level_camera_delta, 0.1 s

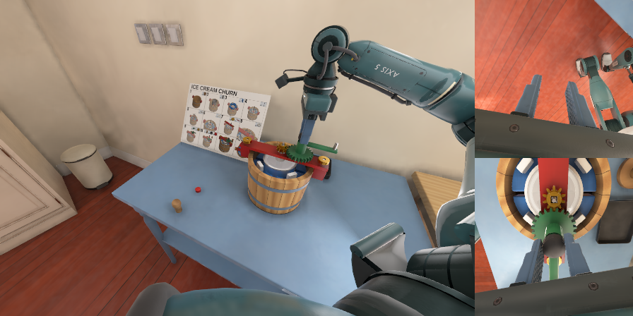R 184 244 399, 0 100 0, 24 0 97, 29. L -444 230 115, 0 100 0, 100 0 -5, 34. Base. Head -23 39. Camera 503, 0 63 78, 100 0 0

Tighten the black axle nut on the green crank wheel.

R501500501500500500515 L500500500 B500500500 E500500
